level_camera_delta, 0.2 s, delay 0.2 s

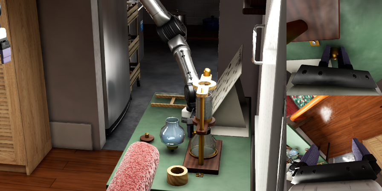R -532 466 1598, 0 100 0, -90 0 45, 94. L 181 827 1698, 0 100 0, -89 0 45, 25. Base. Camera 845, -1 36 93, 100 3 0

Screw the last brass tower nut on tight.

R500500500 L492433501500489500489 B500500500
